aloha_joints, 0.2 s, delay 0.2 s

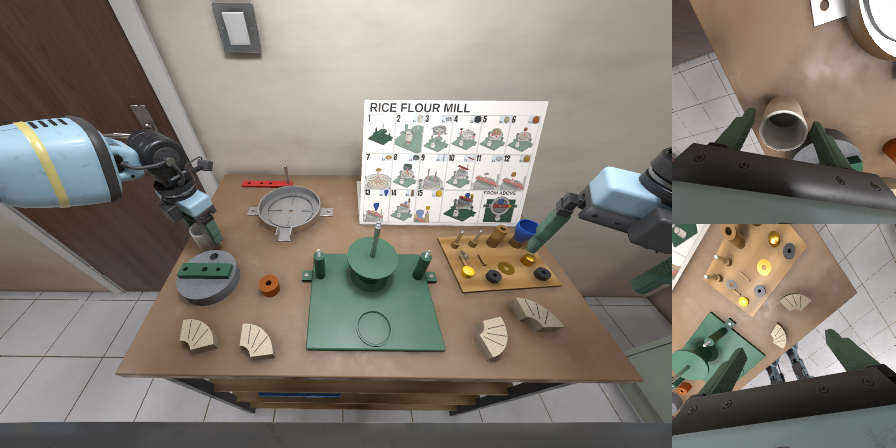R joints 152 74 -110 127 -72 97 84, 369 -341 201, 0 0 -100, -53 -85 0, 110. L joints 127 45 -118 85 -79 72 6, 564 315 41, 0 -1 -100, -51 -86 1, 77. Torso joints 426. Base. Head 0 47. Camera 183 0 475, 68 0 -73, 0 -100 0
[2.213, 0.779, -2.060, 1.482, -1.374, 1.249, 0.101, 0.70, 2.654, 1.286, -1.927, 2.209, -1.260, 1.686, 1.463, 1.00, 0.426, 0.000, 0.000, 0.000, 0.000, 0.819]

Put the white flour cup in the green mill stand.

[2.213, 0.779, -2.060, 1.482, -1.374, 1.249, 0.101, 0.47, 2.654, 1.286, -1.927, 2.209, -1.260, 1.686, 1.463, 1.00, 0.426, 0.000, 0.000, 0.000, -0.001, 0.816]
